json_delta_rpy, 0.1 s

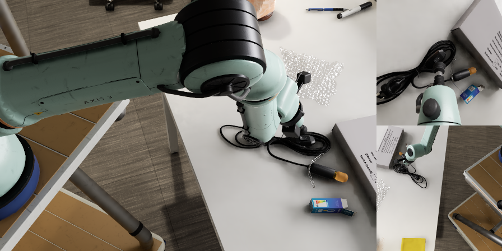R 704 439 60, 34 37 -86, 92 6 38, 40. Camera 771 -211 860, -32 53 -78, 88 46 -5

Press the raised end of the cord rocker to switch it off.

{"arm": {"position": {"x": 1.8, "y": 2.6, "z": -6.4}}}
